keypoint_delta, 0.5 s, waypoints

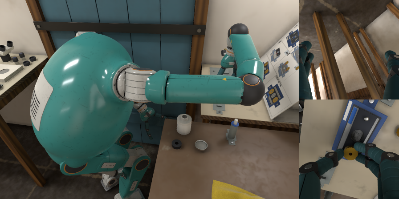R 327 547 784, 0 100 1, 97 0 25, 17, tips 0 -17 145, 12 16 146, -12 18 146. L 16 896 836, 60 72 -35, 77 -40 50, 126, tips 0 75 145, 12 -74 147, -12 -74 147. Base. Camera 1353, -3 63 78, 100 5 0

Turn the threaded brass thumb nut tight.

R501500501524499527478500474t500511496i500494498m500490497 L500500500i500500500m500500500 B500500500
